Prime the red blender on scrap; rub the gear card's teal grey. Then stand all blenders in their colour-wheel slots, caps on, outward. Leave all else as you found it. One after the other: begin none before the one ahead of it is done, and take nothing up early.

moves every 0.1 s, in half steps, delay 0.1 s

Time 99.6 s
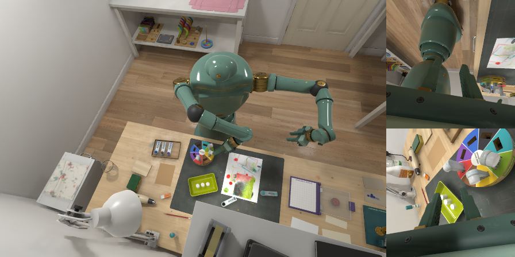C563 R507785350430568477538563568034e480719380 L618784374455582535439500421034e655739426

R458532418498478428500
R459534417498478428500
R460536419498476428500
R462538423498476428500
R462540427498476428500
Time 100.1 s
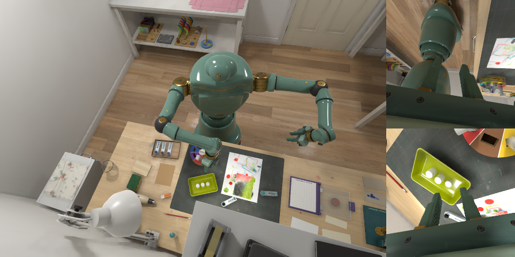C563 R496794328492595469555531578034e435737377 L618784374455582535439500421034e655739426

R470542439496480435500
R476542454497484446500
R486536469497486460500
R494528483495490471500
R499516494497496484500
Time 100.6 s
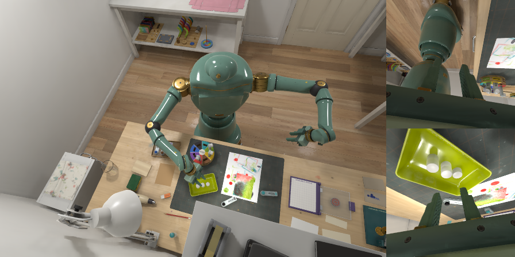C563 R489805313546584471549503587034e417760386 L618784374455582535439500421034e655739426

R502506499499498494500
hold
hold
hold
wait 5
R506522499
